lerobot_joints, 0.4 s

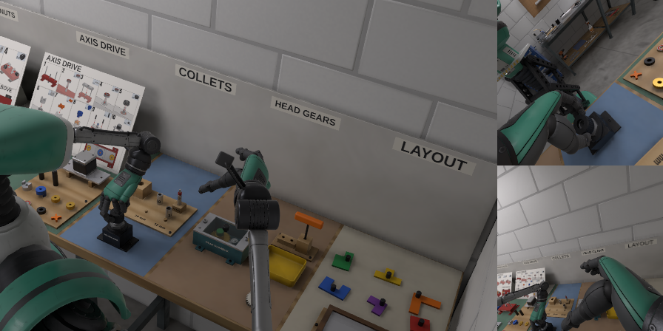R joints 54 57 -33 124 -93 46 -123, 432 -43 483, -4 85 -52, 94 21 27, 96, tips 15 -12 123, 21 106 124, 4 106 125, -13 107 122, -28 104 102. L joints 67 53 -81 71 97 -108 -150, 404 363 100, 1 1 -100, 98 20 1, 33, tips 15 -20 124, 24 -69 125, 6 -69 125, -10 -43 56, -22 -42 51. Torso joints 393. Base. Camera -178 -760 1148, 57 60 -57, 77 -63 10
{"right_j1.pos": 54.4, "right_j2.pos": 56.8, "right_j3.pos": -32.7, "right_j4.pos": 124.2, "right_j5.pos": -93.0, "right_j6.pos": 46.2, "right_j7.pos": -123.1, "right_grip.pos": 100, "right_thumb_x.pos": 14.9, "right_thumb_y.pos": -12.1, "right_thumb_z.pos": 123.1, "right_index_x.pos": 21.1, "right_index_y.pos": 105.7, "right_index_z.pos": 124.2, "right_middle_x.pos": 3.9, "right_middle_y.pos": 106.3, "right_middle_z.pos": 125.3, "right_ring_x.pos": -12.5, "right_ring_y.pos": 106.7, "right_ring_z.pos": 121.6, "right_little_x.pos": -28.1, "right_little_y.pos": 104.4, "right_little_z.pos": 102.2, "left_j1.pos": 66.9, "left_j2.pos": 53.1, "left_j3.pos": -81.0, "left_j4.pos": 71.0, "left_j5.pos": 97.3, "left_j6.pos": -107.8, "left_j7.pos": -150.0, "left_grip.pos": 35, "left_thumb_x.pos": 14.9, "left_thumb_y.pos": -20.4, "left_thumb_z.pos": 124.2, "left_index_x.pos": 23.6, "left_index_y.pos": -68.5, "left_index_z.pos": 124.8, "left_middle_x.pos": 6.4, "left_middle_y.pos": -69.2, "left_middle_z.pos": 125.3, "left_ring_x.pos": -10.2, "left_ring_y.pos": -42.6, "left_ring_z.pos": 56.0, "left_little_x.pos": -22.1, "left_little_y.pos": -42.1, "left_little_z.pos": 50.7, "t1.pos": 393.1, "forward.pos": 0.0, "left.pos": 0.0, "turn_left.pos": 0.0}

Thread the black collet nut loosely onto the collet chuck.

{"right_j1.pos": 54.3, "right_j2.pos": 56.9, "right_j3.pos": -32.7, "right_j4.pos": 124.3, "right_j5.pos": -93.0, "right_j6.pos": 46.1, "right_j7.pos": -123.0, "right_grip.pos": 100, "right_thumb_x.pos": 14.9, "right_thumb_y.pos": -12.0, "right_thumb_z.pos": 123.1, "right_index_x.pos": 21.1, "right_index_y.pos": 105.6, "right_index_z.pos": 124.2, "right_middle_x.pos": 3.9, "right_middle_y.pos": 106.3, "right_middle_z.pos": 125.3, "right_ring_x.pos": -12.6, "right_ring_y.pos": 106.7, "right_ring_z.pos": 121.6, "right_little_x.pos": -28.1, "right_little_y.pos": 104.4, "right_little_z.pos": 102.2, "left_j1.pos": 59.6, "left_j2.pos": 61.0, "left_j3.pos": -72.6, "left_j4.pos": 72.4, "left_j5.pos": 110.9, "left_j6.pos": -94.0, "left_j7.pos": -120.4, "left_grip.pos": 43, "left_thumb_x.pos": 14.7, "left_thumb_y.pos": -15.9, "left_thumb_z.pos": 124.3, "left_index_x.pos": 23.7, "left_index_y.pos": -73.3, "left_index_z.pos": 125.0, "left_middle_x.pos": 5.7, "left_middle_y.pos": -74.0, "left_middle_z.pos": 125.4, "left_ring_x.pos": -10.3, "left_ring_y.pos": -42.9, "left_ring_z.pos": 56.0, "left_little_x.pos": -21.7, "left_little_y.pos": -42.1, "left_little_z.pos": 50.6, "t1.pos": 393.1, "forward.pos": -0.1, "left.pos": 0.0, "turn_left.pos": 0.0}
